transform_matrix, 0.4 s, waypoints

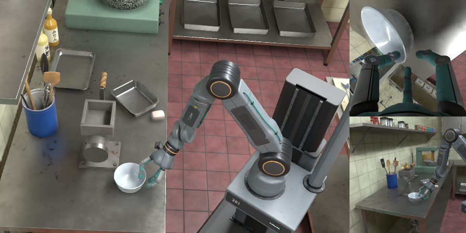R 336 -378 62, 61 -19 -77, -18 91 -37, 40, tips 0 -27 147, 25 14 147, -25 14 147. Camera 1201 209 1569, -59 -34 -73, -58 81 9
matrix: -0.771 -0.178 0.611 0.336 -0.364 0.911 -0.195 -0.378 -0.522 -0.373 -0.767 0.062; gripper: 0.040; thumb: 0.000 -0.027 0.147; index: 0.025 0.014 0.147; middle: -0.025 0.014 0.147

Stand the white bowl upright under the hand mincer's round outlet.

matrix: -0.770 -0.175 0.613 0.352 -0.364 0.910 -0.197 -0.385 -0.524 -0.375 -0.765 0.044; gripper: 0.027; thumb: 0.000 -0.019 0.147; index: 0.019 0.011 0.147; middle: -0.019 0.010 0.147
